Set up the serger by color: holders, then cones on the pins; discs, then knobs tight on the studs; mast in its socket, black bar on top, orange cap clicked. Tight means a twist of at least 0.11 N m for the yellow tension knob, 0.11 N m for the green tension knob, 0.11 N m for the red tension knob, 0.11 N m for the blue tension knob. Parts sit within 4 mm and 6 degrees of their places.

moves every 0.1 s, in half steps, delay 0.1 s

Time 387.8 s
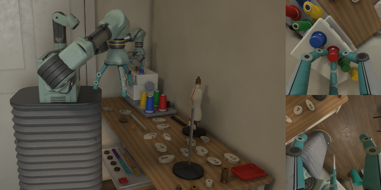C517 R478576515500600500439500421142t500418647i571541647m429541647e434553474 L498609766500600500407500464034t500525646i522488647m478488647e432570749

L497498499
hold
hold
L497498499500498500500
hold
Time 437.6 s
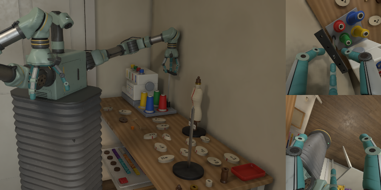C517 R414576503500600500408500461142t500418647i571541647m429541647e354553489 L551605729500600500408500461048t500532647i527483647m473484647e484567735

L495446499500512500500t500499500
L475436482497534499500
L452448459497560499500
L424488436497574499500e459510544
L407530423497574499500e450532556
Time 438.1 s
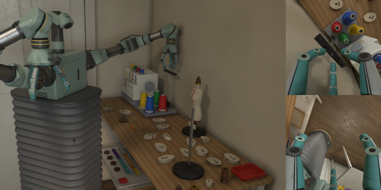C517 R414576503500600500408500461142t500418647i571541647m429541647e354553489 L546597725500600499401500484046t500531647i527484647m473484647e482565737

L399562418497570499500e446548558
L397582415497568499500e451552550
L401588413497568499500
L403590409497568499500
L407588407497570499500
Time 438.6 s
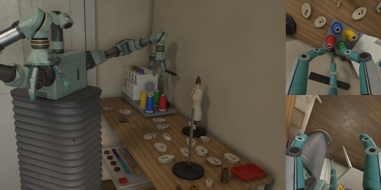C517 R414576503500600500408500461142t500418647i571541647m429541647e354553489 L528611708501600498404501530046t500531647i527484647m473484647e472574747

L410588405497570499500
L415588402497568499500
L420590398497568499500
L425588394497566499500
L430588391496566498500
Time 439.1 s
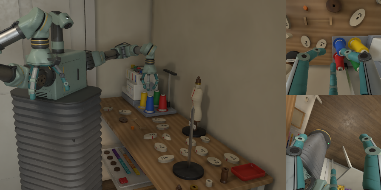C517 R414576503500600500408500461142t500418647i571541647m429541647e355553489 L512629689500600497427502569046t500531647i527484647m473484647e471578748

L433588389496566498500
L439588387496564498500
L443588385496564498500
L446588383496564498500
L448586382496564498500
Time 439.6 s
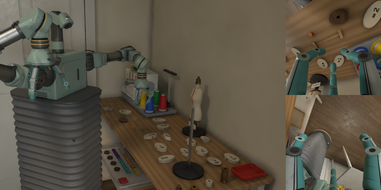C517 R414576503500600500408500461142t500418647i571541647m429541647e355553489 L501646667500600496463504593046t500531647i527484647m473484647e483582738

L448586382496564498500
L453578391496560498500
L457568405496552498500
L469548432496538498500
L482526462
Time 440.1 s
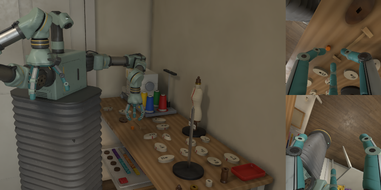C517 R414576502500600500408500461142t500418647i571541647m429541647e354553489 L492661647500600494500506600046t500531647i527484647m473484647e497591719

hold
hold
L498498501500500500500
hold
hold
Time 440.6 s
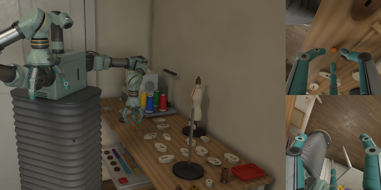C517 R414576503500600500408500461142t500418647i571541647m429541647e354553489 L492663645500600494505506600046t500531647i527484647m473484647e498593717

hold
hold
L499498503
L500500504
hold
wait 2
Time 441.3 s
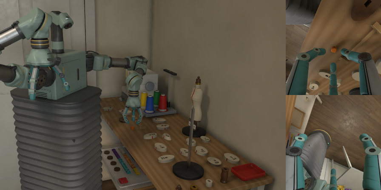C517 R414576503500600500408500461142t500418647i571541647m429541647e354553489 L492663645500600494505506600046t500531647i527484647m473484647e498593718

L498520504t500498500i498501500m502501500
L496540505t500496499i496503499m504502499
L496552505t500493498i491505497m509505497
L496550505t500498499i497502499m503502499
L498532504t500501501i501499501m499499501
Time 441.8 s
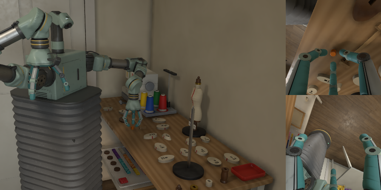C517 R414576503500600500408500461142t500418647i571541647m429541647e354553489 L492669645500600494504506600033t500525645i521488645m479488645e498597718

L499518503
hold
Lm499500500
L498500501
hold
Lt500496500i496503500m504502500
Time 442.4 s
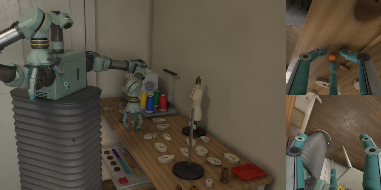C517 R414576503500600500408500461142t500418647i571541647m429541647e354553489 L491672646500600494504506600039t500528647i524486647m476486646e497598718

Lt500495500i495503500
Lt500495500m504502500
Lt500495500i495503500m504503500
Lt500495500i495503500m504503500
Lt500495500i495503500m504503500
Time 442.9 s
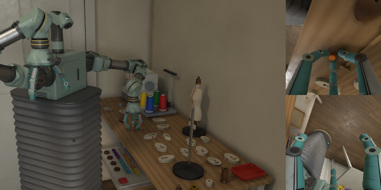C517 R414576503500600500408500461142t500418647i571541647m429541647e354553489 L491672646500600494504506600025t500521647i517490647m482490647e497598718

Lt500495500i495503500m504502500
Lt500495500i495503500m504502500
Lt500495500i495503500m504502500
Lt500495500i499501499m502501500
Lt500498499i495503497m504502498
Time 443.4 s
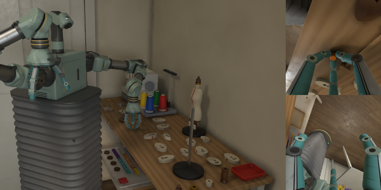C517 R414576503500600500408500461142t500418647i571541647m429541647e354553489 L491672646500600494504506600015t500515647i513493648m485492647e497598718

Lt500494497i490506494m510505495
Lt500491494i485508491m514508491
Lt500490495m514508492
L499494503500498500500
L501468506500488500500
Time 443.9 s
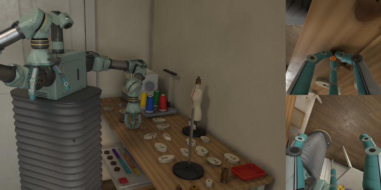C517 R414576503500600500408500461142t500418647i571541647m429541647e354553489 L491672645500600494504506600012t500514646i512494646m487493646e497598718

L508438514500476500500
L524410537500462500500
L542398561500450500500
L555396584500444500500
L565400596500442500500
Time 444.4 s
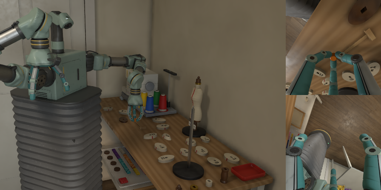C517 R414576502500600500408500461142t500418647i571541647m429541647e354553489 L497657653501600494481506598012t500514646i511494646m487493646e493588726

L569404603500442500500
L570406605500440500500
L570406605500438500500
L570406605500438500500
L570408605500438500500
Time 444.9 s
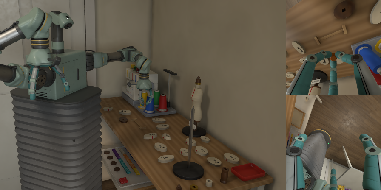C517 R414576503500600500408500461142t500418647i571541647m429541647e354553489 L510639673503600495444506582012t500514646i511494646m487493646e480580740

L570408605500438500500
L572408604500436500500
L572408604502436499500
L572408604502436499500
L570408605502436499500
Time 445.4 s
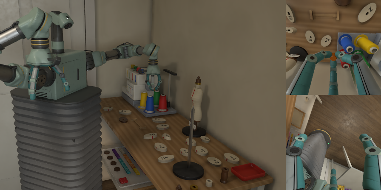C517 R414576503500600500408500461142t500418647i571541647m429541647e354553489 L524622693505600496415506552012t500514646i511494646m487493646e474576745

L570408605500438500500
L569408603500438500500
L569406603500438500500
L569408603502438499500
L570410605502438499500
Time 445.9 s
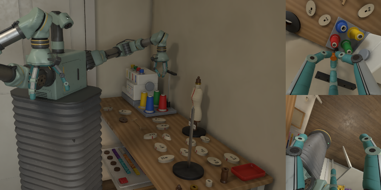C517 R414576503500600500408500461142t500418647i571541647m429541647e354553489 L538605713506600498401506513012t500514646i511494646m487493646e476571743

L569418603502440499500t500490495i487507493
L560442588503440501500
L546470568503442501500
L526490540502456499500
L511500522
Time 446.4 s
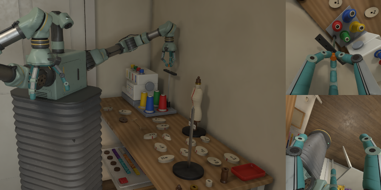C517 R414576503500600500408500461142t500418647i571541647m429541647e354553489 L549594729505600501404505474012t500514646i512494646m487493646e482563736

hold
hold
hold
hold
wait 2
L497496499
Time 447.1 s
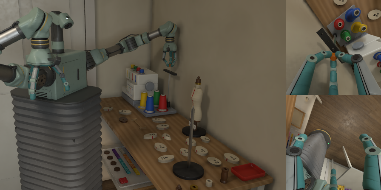C517 R414576503500600500408500461142t500418647i571541647m429541647e354553489 L550595730506600502405506470012t500514646i512494646m487493646e482564736

L496496498
hold
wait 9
Li487506494
hold
hold
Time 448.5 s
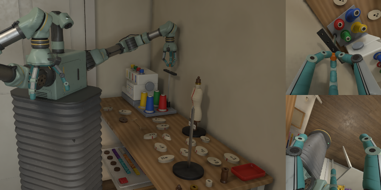C517 R414576503500600500408500461142t500418647i571541647m429541647e354553489 L550595730506600502405506470012t500514646i512494647m487493646e482564736

hold
L497500499
L497504499
L499510498
L499510498
L499512498
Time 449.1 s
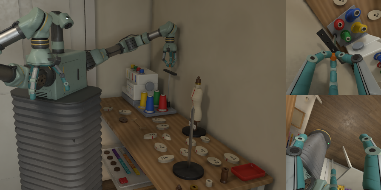C517 R414576503500600500408500461142t500418647i571541647m429541647e354553489 L550596730506600501405506470012t500514646i512494647m487493646e482564737

L498510497
L496510498
L496510498
L497510499
L499512498
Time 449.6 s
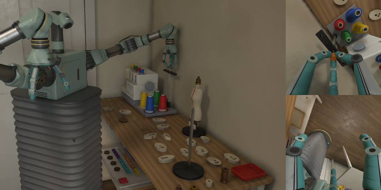C517 R414576503500600500408500461142t500418647i571541647m429541647e354553489 L550599729506600502405506470012t500514646i512494647m487493646e482566737

L499512498
L497512499
L497512499
L497510499
L497506499
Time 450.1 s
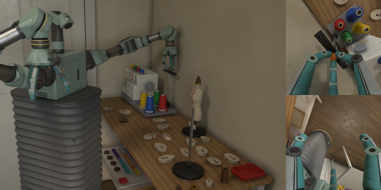C517 R414576503500600500408500461142t500418647i571541647m429541647e354553489 L550601729506600502405506470012t500514646i512494647m487493646e481567738

hold
hold
Lt500492496i490505495m510506495
Lt500497499i496502499m503502499
Lt500501500i501500500m499500500
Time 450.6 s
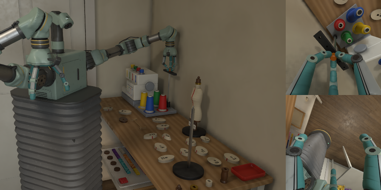C517 R414576503500600500408500461142t500418647i571541647m429541647e354553489 L550602729506600501405506470013t500514646i512493647m486492646e481568738

Lt500502500i502499500m498499500
Lt500503500i503498500m498499500
Lt500504500i504498500m497498500
Lt500505500i505497500m497498500
Lm498499500
hold
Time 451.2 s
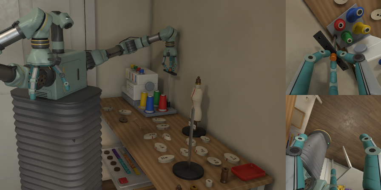C517 R414576503500600500408500461142t500418647i571541647m429541647e354553489 L550602729506600502405506470024t500520646i517490647m482490647e481568738

hold
hold
L497486499
L498476501
L497468502
L497466502
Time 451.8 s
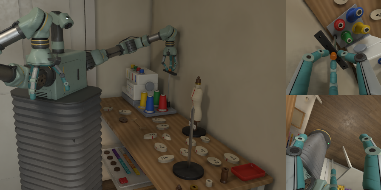C517 R414576503500600500408500461142t500418647i571541647m429541647e354553489 L550600729506600502405506470026t500521646i519489647m482490647e482566737

L497474502i500500499
hold
hold
hold
hold
Lt500496500i496502500m505502500
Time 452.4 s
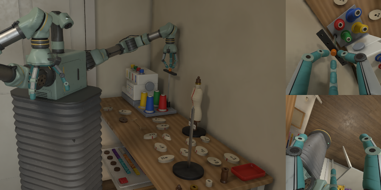C517 R414576503500600500408500461142t500418647i571541647m429541647e354553489 L550597729506600502405506470026t500521646i518490646m482490647e482565737

hold
Lt500496500m505502500
Lt500496500i496502500m505503500
Lt500496500i496502500m505503500
Lt500496500i496502500m505503499
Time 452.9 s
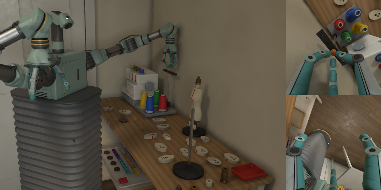C517 R414576503500600500408500461142t500418647i571541647m429541647e354553489 L550597729506600502405506470013t500515646i513492646m489493647e482565737

Lt500496500i496502500m505503499
Lt500496500i496502500m504503500
Lt500496500i496502500m504502500
Lt500496500i496503500m504502500
Lt500496500i496503500
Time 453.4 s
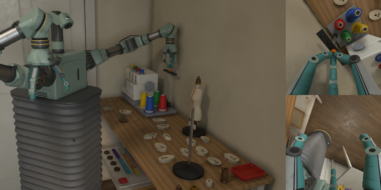C517 R414576503500600500408500461142t500418647i571541647m429541647e354553489 L550597729506600502405506470001t500509647i508495647m494496647e482565737

Lt500495500i495503500
L497500499t500497499i496502498m505503498
L497504499t500495497i494504496m507505496
L497508499t500495497i493504496
L497510499
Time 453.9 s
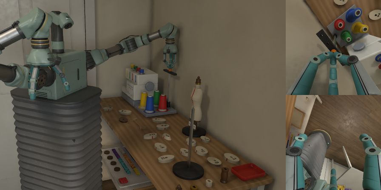C517 R414576503500600500408500461142t500418647i571541647m429541647e354553489 L550598729506600502405506470000t500508647i507496647m494497648e482565737

L497510499t500495498
L497514502t500486493i483509489m518510489
L498518504t500479487i474514480m527515479
L499522503t500482490i478512484m523513484
L500524504t500486492i483509488m518511488
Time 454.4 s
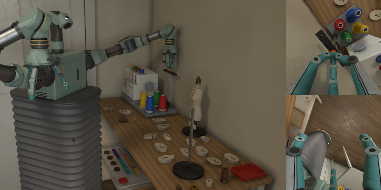C517 R413576502500600500408500461142t500418647i571541647m429541647e355553489 L550598729507600501405507470000t500507647i506497647m496497647e482566737

L500528504t500490495i487506493m513508492
L500532507t500494497i491504496m509505496
L500536507m509506495
L500540507t500492496i490504495
L501502506t500490495i489505494m510506494
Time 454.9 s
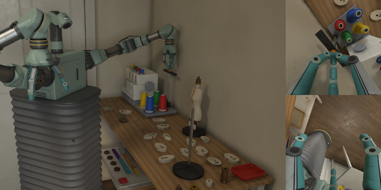C517 R413577502500600500408501462142t500418647i571541647m429541647e355553489 L550599728508600501405508470000t500508647i506498646m496498646e482566737

Li488505493m512506493
Lt500489494i487506492
L500502504500500500500t500488493i485507491m514508491
L495502503t500487493m515508490
Lt500487493i483508490m516509490
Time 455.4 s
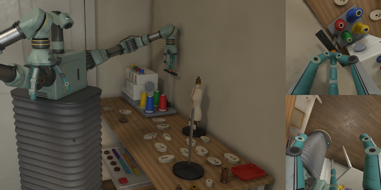C517 R414576503500600500408500461142t500418647i571541647m429541647e355553489 L551598729507600502405507470000t500507647i506498647m495497647e482566737

Lt500486493i482509489m517510489
Lt500485492i481509488m518510488
Lt500484491i481510486m519511486
L498498504501500502500i480511485m520512485
L498484504t500483490i479511485m522513484
L498474504t500482489i478512484m523513483
L497474502t500481489i477512483
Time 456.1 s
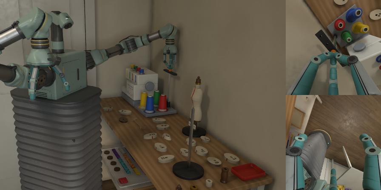C517 R414576503500600500408500461142t500418647i571541647m429541647e354553489 L550598729506600502405506470000t500507647i506498647m495497647e482565736

Lt500481488i476513482m524514481
Lt500480488i475513481m525515480
Lt500480487i474514480m526515479
Lt500479487i473514479m526516478
Lt500478486i473515478m527516477
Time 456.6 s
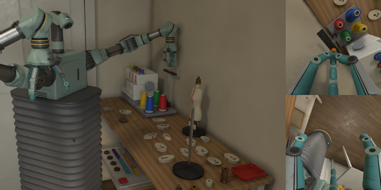C517 R414576503500600500408500461142t500418647i571541647m429541647e354553489 L550595729506600502405506470000t500507647i506498647m496497647e482564736

L491492496t500481487i475514480m525514479
L476482491t500496494i490505490m510505490
L454472481t500517499i513492498m487492498
L425466468t500525500i524486500m475485500e454484537
L402466456t500525502e439480546
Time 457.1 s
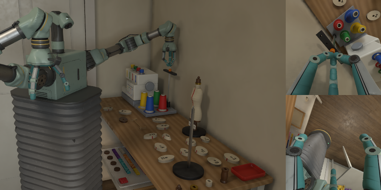C517 R414576503500600500408500461142t500418647i571541647m429541647e354553489 L547593728506600502405507470008t500515645i510495644m491495644e479563739

L385468452t500514501e434484549
L384474451e440492543
L397478457e450490533
L421482466i500499500e460484522
L451488480t500499500m500501500e474480511
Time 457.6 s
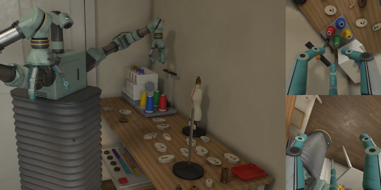C517 R414576503500600500408500462142t500418647i571541647m429541647e355553489 L527588719507600502405507470052t500534646i530484646m471482646e467561747

Le489488504
L489496497i499500500m501501500
hold
L497498499498500501500
hold
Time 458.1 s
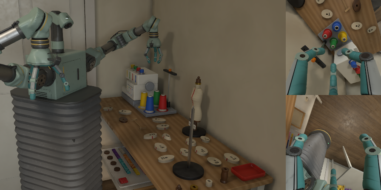C517 R414576503500600500408500461142t500418647i571541647m429541647e355553489 L523587717506600502405507470051t500533646i529483646m471483646e465560748

hold
hold
hold
hold
hold
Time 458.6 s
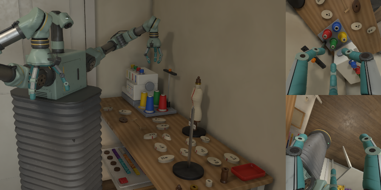C517 R414576503500600500408500461142t500418647i571541647m429541647e355553489 L523587717506600501405506470050t500533646i529483646m471484646e465560748

hold
hold
hold
hold
hold
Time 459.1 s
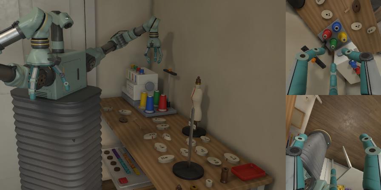C517 R414576503500600500408500461142t500418647i571541647m429541647e355553489 L523587717506600501405506470050t500533646i529483646m471484646e465560748

done
